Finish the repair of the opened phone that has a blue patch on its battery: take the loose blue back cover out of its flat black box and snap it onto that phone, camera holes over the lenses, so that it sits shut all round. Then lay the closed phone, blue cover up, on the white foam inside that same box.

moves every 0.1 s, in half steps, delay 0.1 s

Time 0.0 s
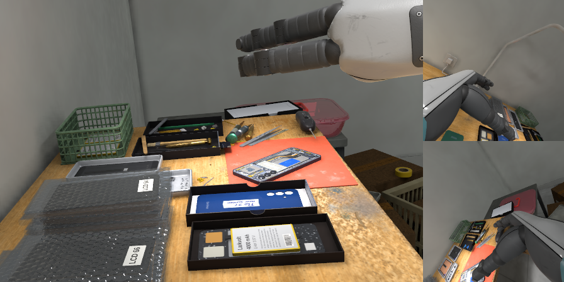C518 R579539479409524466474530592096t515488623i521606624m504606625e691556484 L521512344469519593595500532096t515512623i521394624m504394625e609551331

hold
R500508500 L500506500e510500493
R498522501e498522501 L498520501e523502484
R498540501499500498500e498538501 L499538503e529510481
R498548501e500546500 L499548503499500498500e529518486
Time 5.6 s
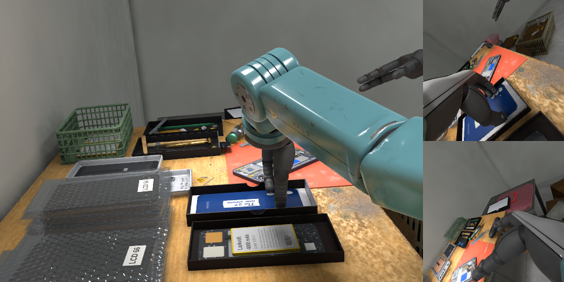C518 R579551479409524466474530592096t515488623i521606624m504606625e691570484 L519576411501600503498503400048t515485624i521422625m504422625e552539325

L500500496
L502504495t500499500
L501510497
L500512500
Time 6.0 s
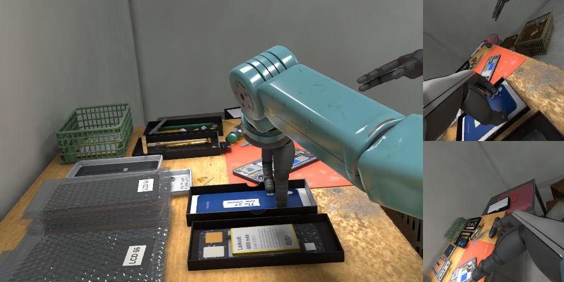C518 R579551479409524466474530592096t515488623i521606624m504606625e690570484 L520576410501600502498502400049t516485625i521422625m504421626e552538325

L499514498m500500499
L501514497
Lt499500500
hold
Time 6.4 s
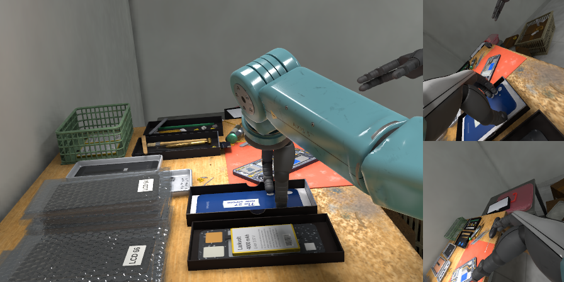C518 R579551479409524466474530592096t515488623i521606624m504606625e690570484 L519577410501600503498503400048t516484625i521422625m504421625e552539325

Lm500500501
hold
L500506500m501501501
L498498501t499501500
L499498498
L502500495
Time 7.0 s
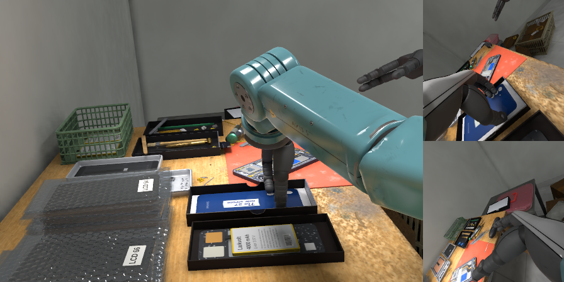C518 R579551479409524466474530592096t515488623i521606624m504606625e690570484 L519576410501600502498503400048t515485625i521422625m504422625e552538325

L502504495
L501508497
L500510500t501500500m500499500
L500512500
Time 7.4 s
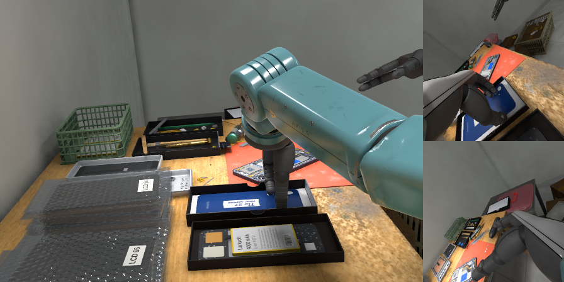C518 R579551479409524466474530592096t515488623i521606624m504606625e690570484 L520577410501600502498502400048t515485625i521422625m505422626e552538324

Lm499499500
hold
Lm499498500
hold
Lt500497500i500502500m500502500
Lt500492500i500508500m500508500
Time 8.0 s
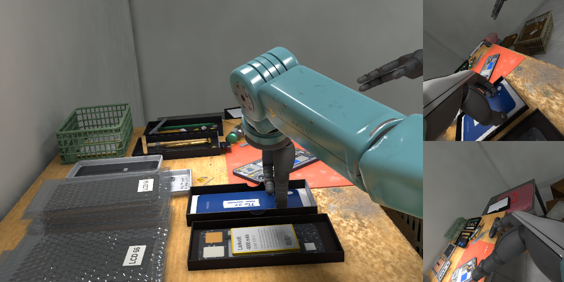C518 R579551479409524466474530592096t515488623i521606624m504606625e691570484 L520577410501600501498501400047t515485624i521422625m504423625e551538325

L500510500t500491500i500509500
Lt500495500i500501500m500500499
Lt500491499i500500499m500499499
Lt501488498i500501499m500500499
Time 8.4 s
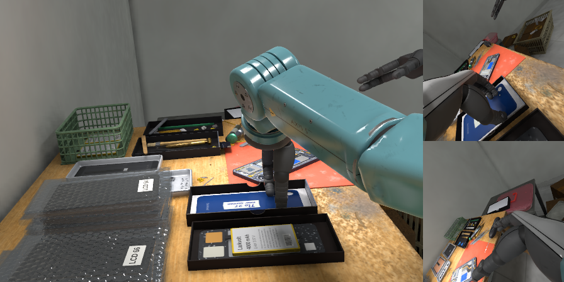C518 R579551479409524466474530592096t515488623i521606624m504606625e690570484 L519577409501600501498501400041t515484625i521428625m504427625e551538325

Lt501486498i500505500m500504500
Li500505500
hold
hold
hold
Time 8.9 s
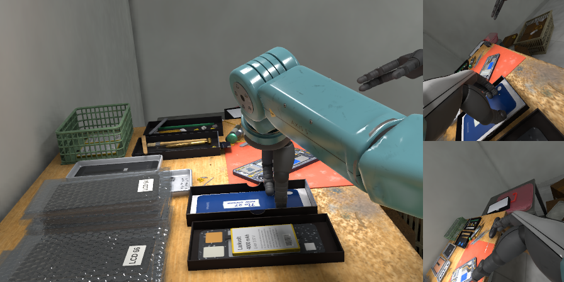C518 R579551479409524466474530592096t515488623i521606624m504606625e690570484 L519577410501600501498501400040t515482624i521427625m504425626e551538325

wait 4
L502506499
L502502499
L501494497
L501486497
L499476498
L499470498
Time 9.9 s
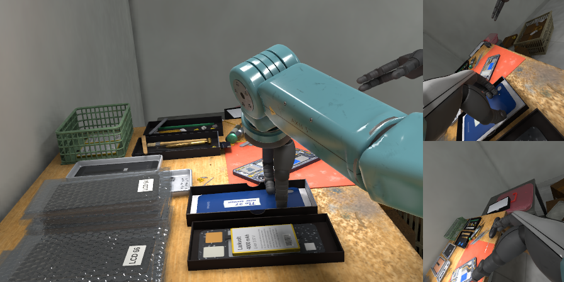C518 R579551479409524466474530592096t515488623i521606624m504606625e690570484 L520575409501600501498501400040t515481625i521427625m504425626e551537324

L502466499500506500500
L506466498500512500500
L508472499500522500500
L510480498499530498500
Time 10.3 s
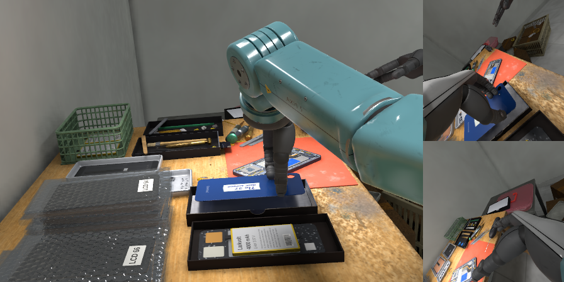C518 R579551479409524466474530592096t515488623i521606624m504606625e690570484 L520569409501600501493501400040t515481625i521427625m504425626e549534324

L509486501499536498500
L509488501500540500500
L511490500500544500500
L511492500500546500500
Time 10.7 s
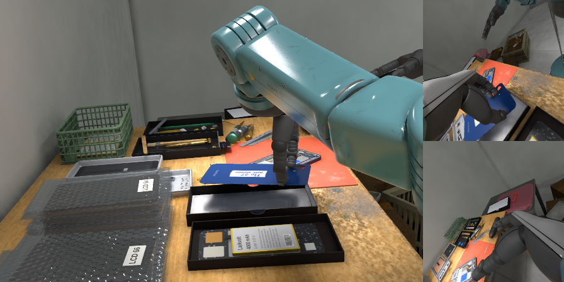C518 R579551479409524466474530592096t515488623i521606624m504606625e690570484 L522565409502600501469501405040t515481625i521427625m504425626e545531326

L510494502500550500500
L509496505500554500500
L507496506500558500500
L506496508499562498500
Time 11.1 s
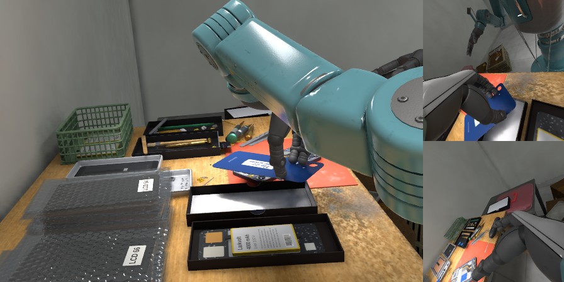C518 R579551479409524466474530592096t515488623i521606624m504606625e690570484 L524564409502600500437501423040t515481625i521427625m504425626e539531333

L504498514499566498500e467502566
L503498518500568500500e464484563
L502498521500568500500e463474561
L501500523500568500500e466474564
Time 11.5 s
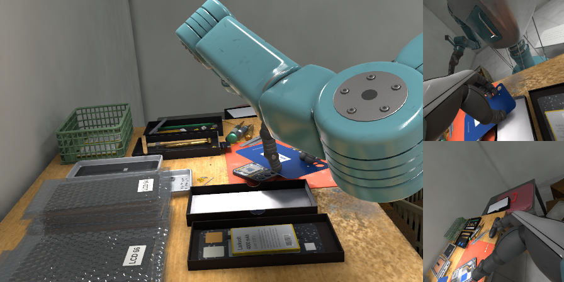C518 R579551479409524466474530592096t515488623i521606624m504606625e691570484 L525563412502600499408502461040t515481625i521427625m504425626e533532346

L500500526500566500500e471472564
L503500527501562502500e474470563
L504500529501558502500e478470561
L504502531500556500500e481466558
